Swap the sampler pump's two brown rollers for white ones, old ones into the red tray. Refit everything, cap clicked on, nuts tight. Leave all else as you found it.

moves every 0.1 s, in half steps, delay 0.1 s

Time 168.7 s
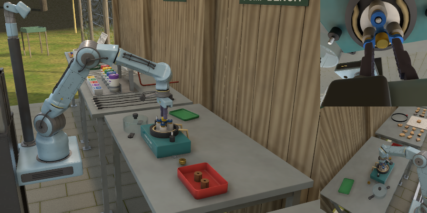C519 R502636606500600500532500405028e424560595

R511498470
R508508475
R504516493
R500518500
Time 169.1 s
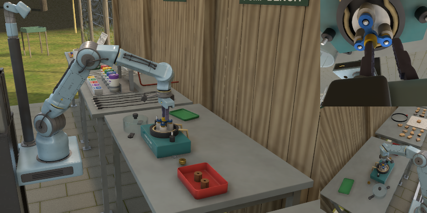C519 R503636602500600500533500405028e425561593

R500522500
R500528500
R500532500
hold
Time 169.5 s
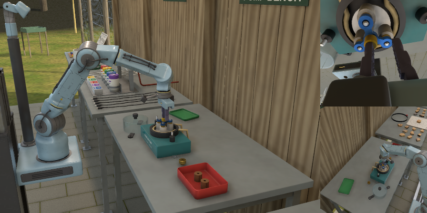C519 R503636602501600500533500405028e425561593

hold
R500522500
R500510500
R500500500
R499494502
